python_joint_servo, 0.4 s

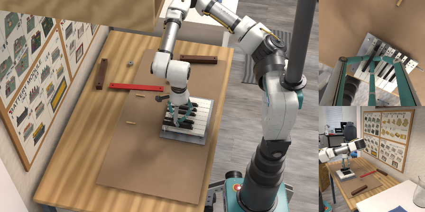R joints 119 38 -115 121 -78 72 -1, 391 -77 71, -1 1 -100, -21 -98 -1, 6, tips 0 -14 200, 6 5 198, -6 5 198. Torso joints 281. Base. Camera 419 1043 1513, 3 -64 -77, -100 -3 -1
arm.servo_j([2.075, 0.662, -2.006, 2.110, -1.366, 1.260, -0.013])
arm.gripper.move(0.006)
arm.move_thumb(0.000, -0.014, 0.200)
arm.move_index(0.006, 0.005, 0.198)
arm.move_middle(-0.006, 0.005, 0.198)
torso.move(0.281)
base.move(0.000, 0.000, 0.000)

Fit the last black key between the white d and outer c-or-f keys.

arm.servo_j([2.078, 0.655, -2.011, 2.128, -1.394, 1.254, 0.017])
arm.gripper.move(0.000)
arm.move_thumb(0.000, 0.000, 0.195)
arm.move_index(0.003, -0.005, 0.195)
arm.move_middle(-0.003, -0.005, 0.196)
